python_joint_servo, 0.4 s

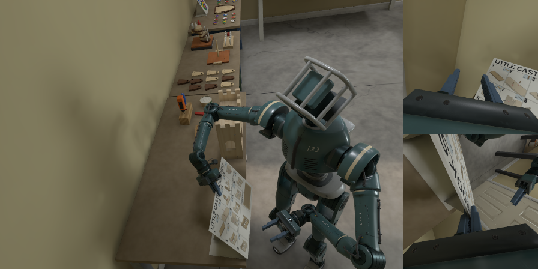R joints 73 69 -80 107 115 -62 -5, 427 -215 246, 3 62 -78, -56 66 50, 3. L joints 61 37 -122 127 -54 -93 110, 405 80 235, 97 -25 6, -25 -97 0, 50. Torso joints 496. Base. Camera 828 466 1386, -36 -64 -68, -77 62 -17
right.servo_j([1.268, 1.209, -1.404, 1.872, 1.999, -1.088, -0.091])
right.gripper.move(0.003)
left.servo_j([1.073, 0.643, -2.132, 2.220, -0.936, -1.627, 1.913])
left.gripper.move(0.050)
torso.move(0.496)
base.move(0.000, 0.000, 0.000)

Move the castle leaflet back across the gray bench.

right.servo_j([1.325, 1.217, -1.346, 1.829, 2.054, -1.199, -0.095])
right.gripper.move(0.000)
